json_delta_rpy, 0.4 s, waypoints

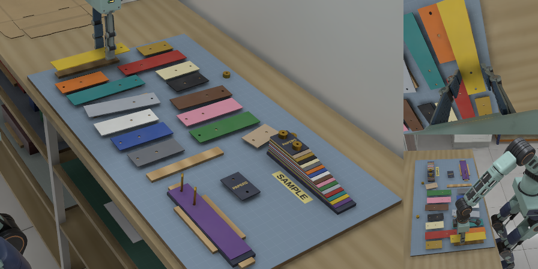R 489 234 73, 0 1 -100, -3 100 1, 49. Base. Camera -142 -1113 894, 47 65 -60, 83 -55 5

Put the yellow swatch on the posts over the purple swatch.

{"arm": {"position": {"x": -11.3, "y": -80.6, "z": 34.9}, "rotation": {"roll": -0.1, "pitch": 0.2, "yaw": 11.8}, "grip": 0.33}, "base": {"forward": 0.5, "left": 0.5, "turn_left": 0.0}}
